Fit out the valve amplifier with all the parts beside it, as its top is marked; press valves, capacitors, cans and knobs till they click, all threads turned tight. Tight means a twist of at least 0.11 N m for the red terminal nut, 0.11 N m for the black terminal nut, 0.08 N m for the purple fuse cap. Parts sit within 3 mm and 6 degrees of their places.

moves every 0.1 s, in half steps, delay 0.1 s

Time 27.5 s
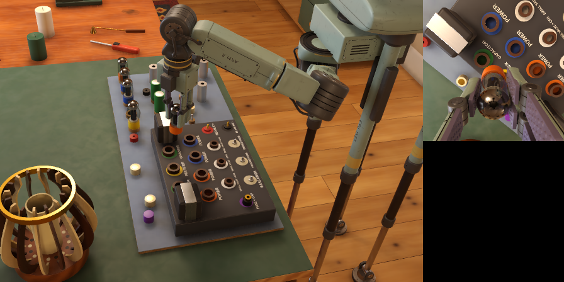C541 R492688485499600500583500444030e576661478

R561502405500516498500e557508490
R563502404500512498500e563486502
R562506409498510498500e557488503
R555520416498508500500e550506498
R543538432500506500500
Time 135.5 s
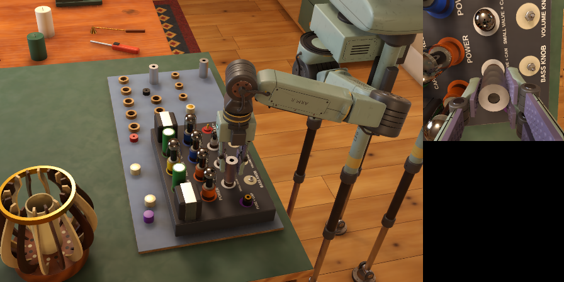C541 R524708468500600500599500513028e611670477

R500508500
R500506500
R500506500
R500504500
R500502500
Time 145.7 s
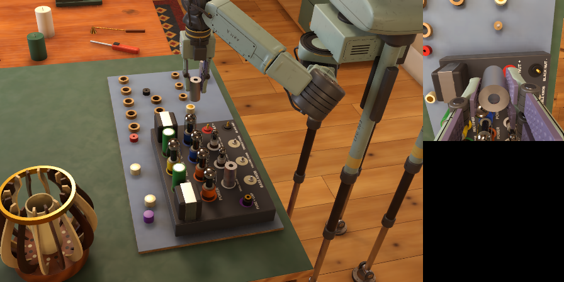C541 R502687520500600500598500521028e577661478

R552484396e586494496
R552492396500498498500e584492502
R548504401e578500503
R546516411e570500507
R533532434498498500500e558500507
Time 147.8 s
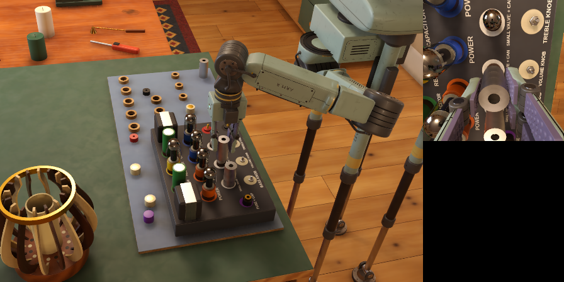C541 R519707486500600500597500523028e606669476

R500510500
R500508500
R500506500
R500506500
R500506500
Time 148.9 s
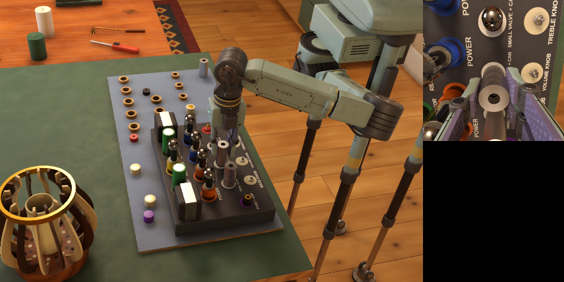C541 R519710486500600500597500523028e606671476

R500518500
R500522500
R500526500
hold
hold
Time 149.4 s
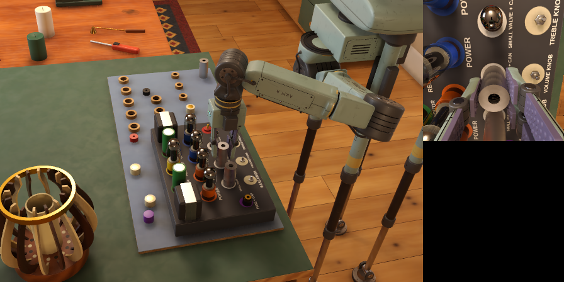C541 R519711486499600499597501523028e606671476

R500528500
R500530500
R500532498
hold
R500528498
hold
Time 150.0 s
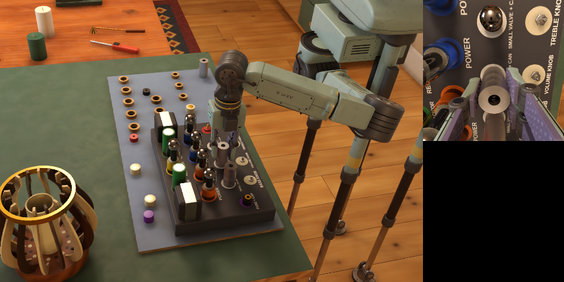C541 R519712486499600500597501523028e607672476

hold
R500516500
R500504500
R500500500
R500496500
hold
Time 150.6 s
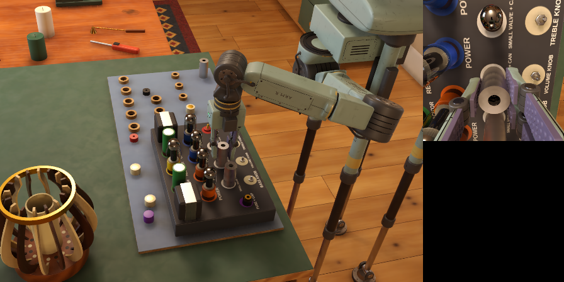C541 R519712486500600500597500523028e606672476

hold
hold
R500488500
R500480500
R500476500
R500482500
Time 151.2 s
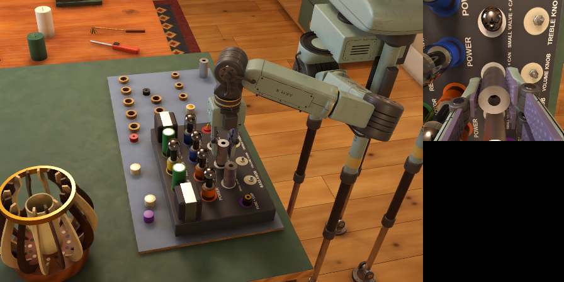C541 R519709486500600500597500523028e606670476

hold
R500496500
hold
hold
R500508500
R500514500
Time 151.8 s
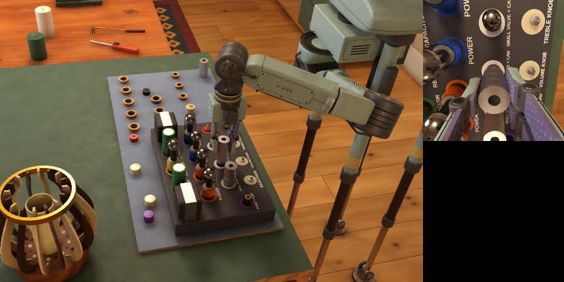C541 R519707486500600500597500523028e606669476

R500514500
R500510500
R500508500
R500508500
R500506500
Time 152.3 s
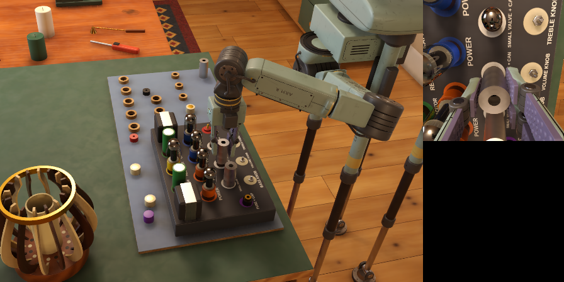C541 R519710486500600500597500523028e606670476

R500506500
hold
hold
hold
R500506500
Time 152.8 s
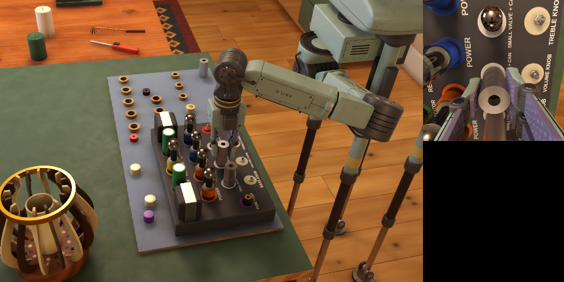C541 R519711486500600500597500523028e606671476

R500512500
R500510500
R500504500
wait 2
R500500500
R500498500500500500511
hold
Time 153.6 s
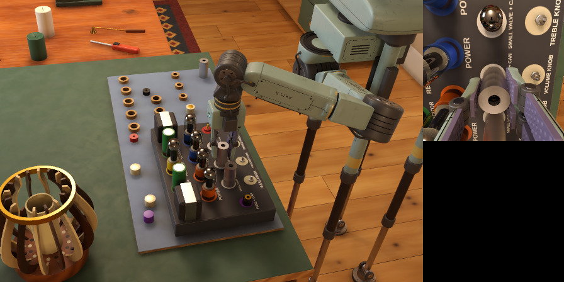C541 R519712486500600500597500523028e606672476

hold
hold
R500498500
R500486500
R500472500
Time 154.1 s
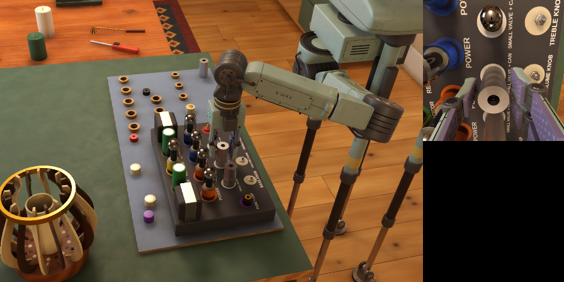C541 R519712486500600500597500523039e606672476

R500466500
R500466500
R500466500
R500468500500500500461
R500480498
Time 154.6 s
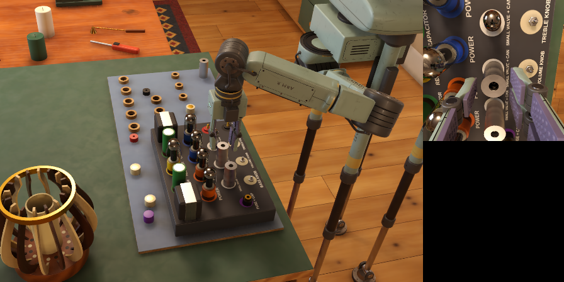C541 R519704486500600500597500523039e605668477

hold
R498500498
hold
hold
hold
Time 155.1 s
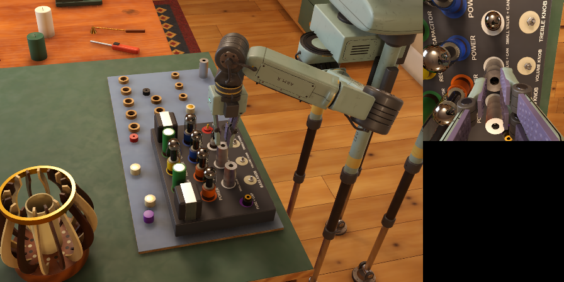C541 R519701486500600500597500523011e605667477

hold
hold
R502506500
R502512502
R502514502
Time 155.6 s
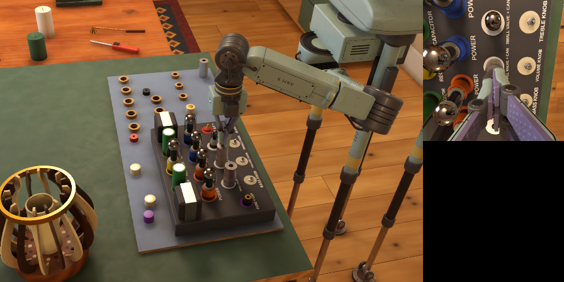C541 R519701486500600500597500523000e605667477

R500514500
R500514500e504500501
R500516500
R500518500
R500524500
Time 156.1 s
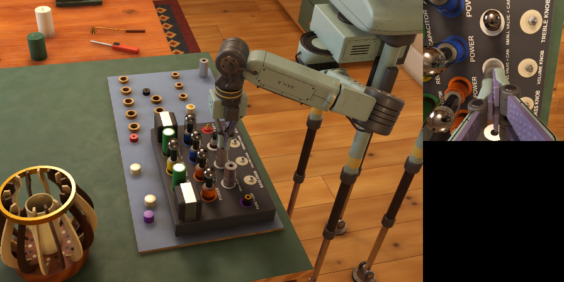C541 R519704486499600500597501523000e606667477

R500528500
R500532500
R500534500
R500534500
hold
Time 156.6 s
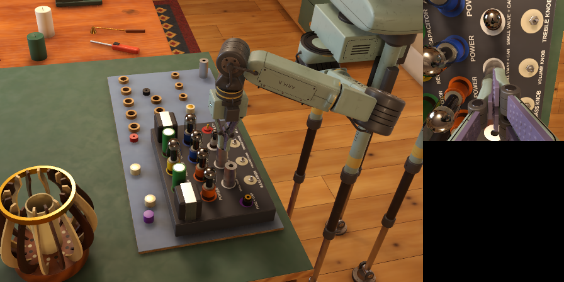C541 R519704486499600499597501523000e606668477

hold
R500526500
R500516502
R500506502
R500498502
R500492502
R500488500500500500540
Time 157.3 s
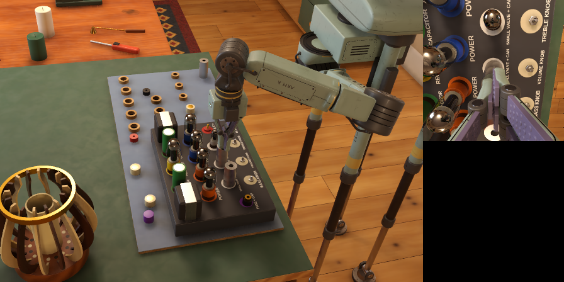C541 R519704486500600500597500523000e606667477

R500490500
hold
hold
hold
hold
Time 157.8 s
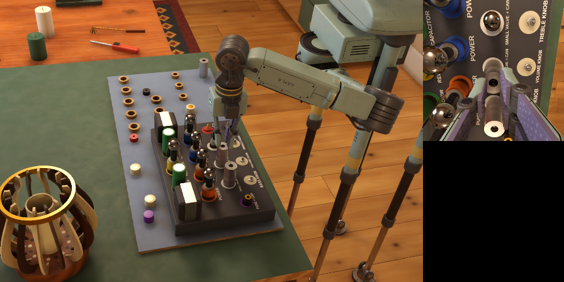C541 R519702486500600500597500523020e606666477

hold
hold
R500502500
R500512500
R500524500
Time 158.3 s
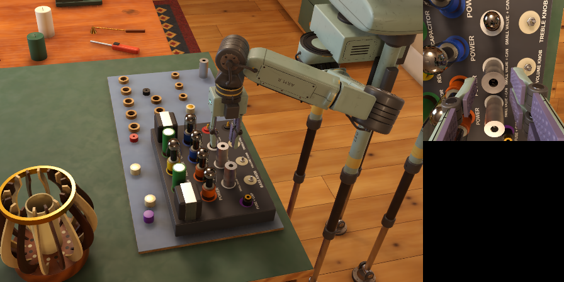C541 R519702486500600500597500523040e606667477

R500530500
R500530500
R500530500
R500528500
R500518500
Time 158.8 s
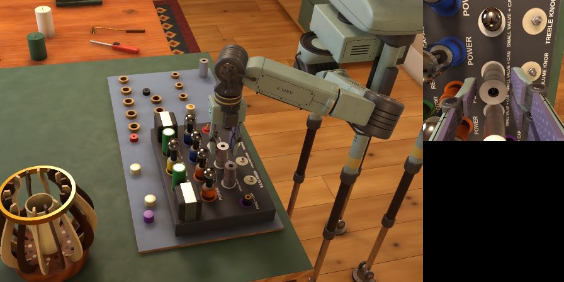C541 R519710486500600500597500523040e607671476

hold
hold
R500500500500500500460
hold
hold
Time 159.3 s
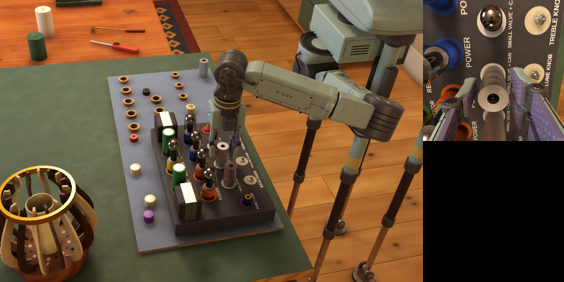C541 R519711486500600500597500523037e607671476

hold
hold
hold
hold
hold
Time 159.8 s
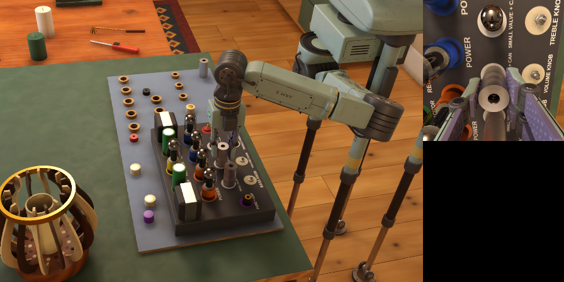C541 R519711486500600500597500523028e607671476

hold
hold
R502498500
R502496500
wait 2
R502494500500500500511
hold
